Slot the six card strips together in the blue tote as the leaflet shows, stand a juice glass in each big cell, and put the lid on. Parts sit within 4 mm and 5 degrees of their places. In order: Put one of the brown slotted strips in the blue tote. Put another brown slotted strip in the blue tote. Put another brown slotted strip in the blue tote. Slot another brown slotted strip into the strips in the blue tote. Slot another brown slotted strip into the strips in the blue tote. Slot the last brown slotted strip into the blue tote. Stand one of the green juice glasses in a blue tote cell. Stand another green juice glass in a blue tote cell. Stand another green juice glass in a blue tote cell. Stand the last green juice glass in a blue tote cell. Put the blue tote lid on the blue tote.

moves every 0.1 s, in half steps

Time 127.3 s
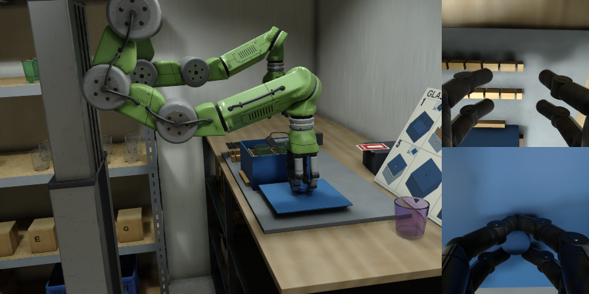C515 R542601508500600500485500599000t519496646i518508646m482513646r482487646e467551498 L542577628500600500599500514046t519531646i518469646m482469646r482532647e471534605

R496410501
R494402511t499509495i500486493m500487494r500513494
R492410525t499510495i500485493m500485494r500515494
R486438555i500484492m500484493r500516493
R480468582
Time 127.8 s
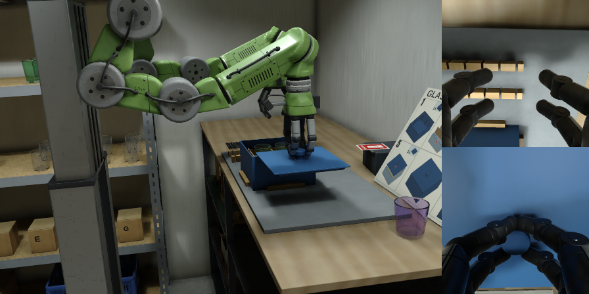C515 R541578514501600500485500599000t519496646i518508646m482513646r482487646e469540500 L542577628500600500599500514046t519531646i518469646m482469646r482532647e471534605

R478488598
R478496600500502500500
R476500600
R476498600
R476498596
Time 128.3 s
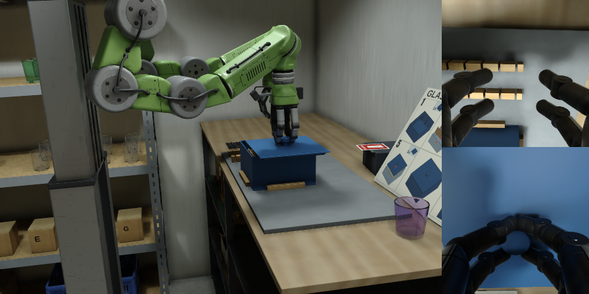C515 R536577538500600499486501599000t519496646i518508646m482513646r482487646e471540507 L542577628500600500599500514046t519531646i518469646m482469646r482532647e471534605

R479498588e511496534
R482500568
R487498547
R493498523
hold
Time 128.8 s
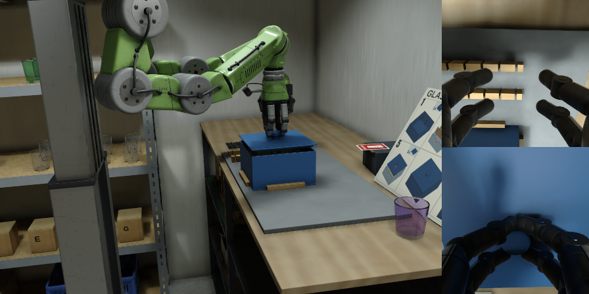C515 R532576558500600499486501599000t519496646i518508646m482513646r482487646e474539514 L542577628500600500599500514046t519531646i518469646m482469646r482532647e471534605

R498498498
hold
R498498498
hold
R498500500500500502500
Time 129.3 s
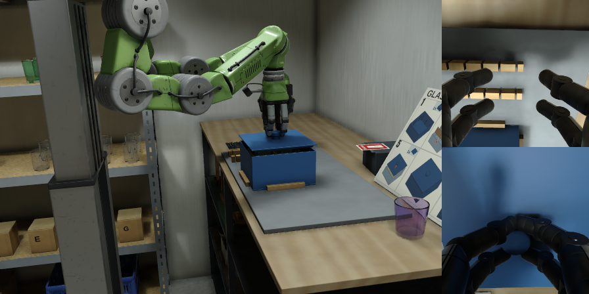C515 R532577558500600500486500599000t519496646i518508646m482513646r482487646e474540514 L542577628500600500599500514046t519531646i518469646m482469646r482532647e471534605

R498502500495502503500
R498504498493502505500
R498508498e503492505
R498508500e502498500
R500506502e504498503
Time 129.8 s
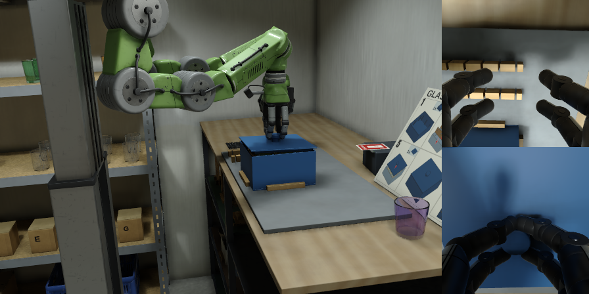C515 R532579558497600496487503599000t519496646i518508646m482513646r482487646e475538515 L542577628500600500599500514046t519531646i518469646m482469646r482532647e471534605

R500502502e504500503
R498502500503500496500e498504498
R498504498505500495500
R496504497507500495500
R497504495
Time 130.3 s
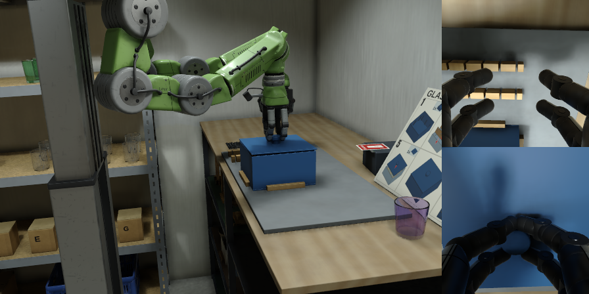C515 R532580558500600500487500599000t519496646i518508646m482513646r482487646e473540514 L542577628500600500599500514046t519531646i518469646m482469646r482532647e471534605

R497506495502500498500
R497508495
hold
hold
R498506498t499509495i500486493m500486494r500514494
Rt499500498i500496497m500494497r500506497
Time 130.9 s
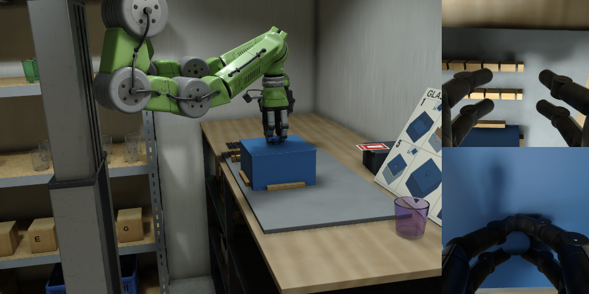C515 R532581558501600500487500599000t519496646i518507646m482513646r482487646e473541513 L542577628500600500599500514046t519531646i518469646m482469646r482532647e471534605

Rt499487500i500509500m500505500r500495500
Rt499482501i500515501m500510501r500490501
Rt499481501i500517501m500510501r500490501
Rt500489501i500512501m500508501r500492501
R496496497t500497500i500504500m500503500r500497500
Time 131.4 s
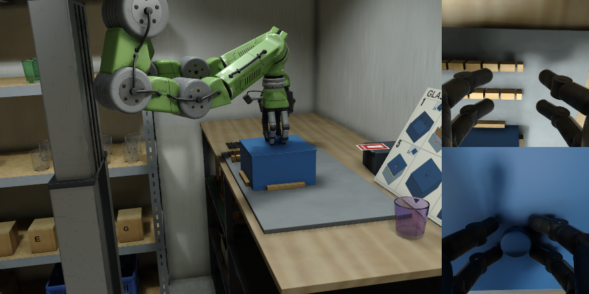C515 R532582558500600500487500599031t518476646i518523646m482523646r482477647e473542513 L542577628500600500599500514046t519531646i518469646m482469646r482532647e471534605

R496492497
R496486497m500499500
R498476498t500501500
R500460498
R503446492t500497500i500503500m500504500r500496500
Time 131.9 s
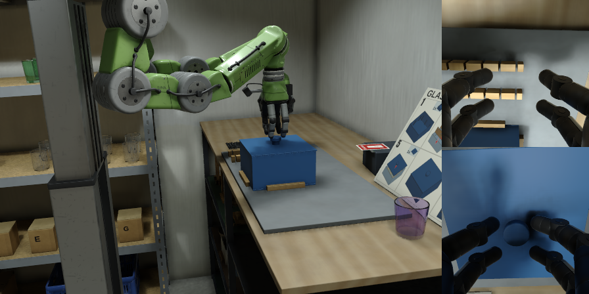C515 R532575558501600500487500599031t518477646i518524646m482523646r482477646e473538514 L542577628500600500599500514046t519531646i518469646m482469646r482532647e471534605

R521446469t500491500i500509500m500509500r500491500
R541456441t500491500m500510500r500491500
R553470423m500507500
R559482415e529486482
R561488414e535494483
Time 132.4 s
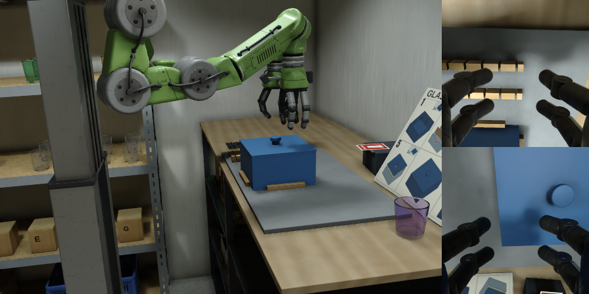C515 R545566541500600501487499599049t518467647i518532646m482533647r482468646e478530510 L542577628500600500599500514046t519531646i518469646m482469646r482532647e471534605

R561488414e539492481
R558486417
R553488423
R541490439
R528492458
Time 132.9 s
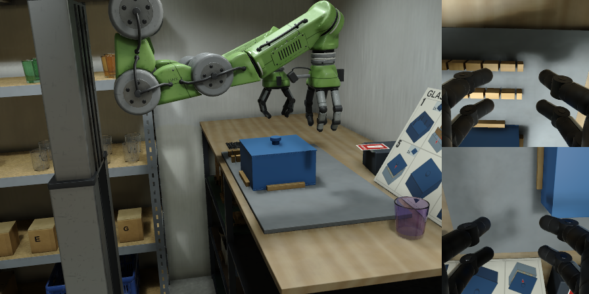C515 R559564521500600501487499599049t518467647i518533646m482533647r482467646e487527505 L542577628500600500599500514046t519531646i518469646m482469646r482532647e471534605

R514496476
hold
R498498500
hold
hold
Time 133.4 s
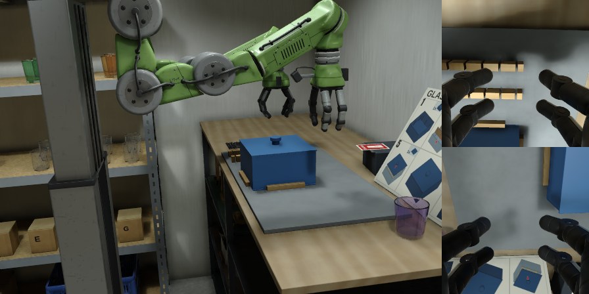C515 R560563519500600500487500599049t518467647i518533646m482533647r482467646e489527504 L542577628500600500599500514046t519531646i518469646m482469646r482532647e471534605

hold
hold
hold
hold
hold
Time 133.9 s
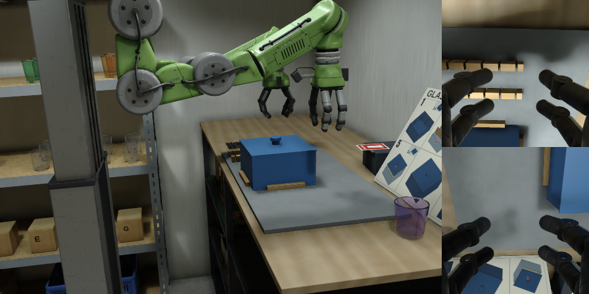C515 R560563519500600500487500599049t518467647i518533646m482533647r482467646e489527504 L542577628500600500599500514046t519531646i518469646m482469646r482532647e471534605

hold
hold
hold
hold
hold
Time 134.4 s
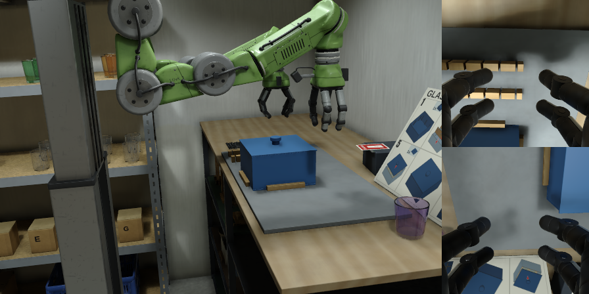C515 R560563519500600500487500599049t518467647i518533646m482533647r482467646e489527504 L542577628500600500599500514046t519531646i518469646m482469646r482532647e471534605

done
